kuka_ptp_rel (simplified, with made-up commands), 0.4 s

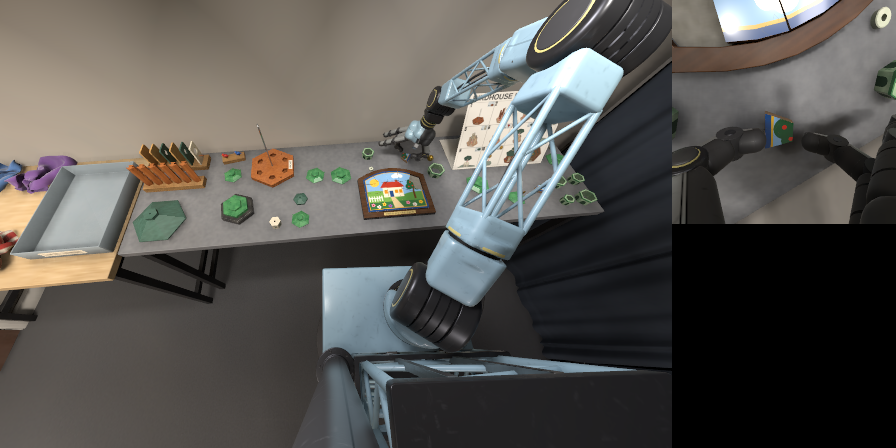R joints 33 46 23 99 -10 36 -69, 749 -144 32, 9 17 -98, 48 85 19, 38, tips 0 -32 158, 30 123 159, 0 30 160, -30 125 157. Torso joints 472. Base. Head -2 63. Camera 3 201 803, 45 -1 -89, -3 -100 0

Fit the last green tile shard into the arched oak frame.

PTP_REL {A1 -0.25, A2 1.39, A3 -0.45, A4 -0.06, A5 -0.42, A6 -1.32, A7 0.00}
GRIP(38.1)
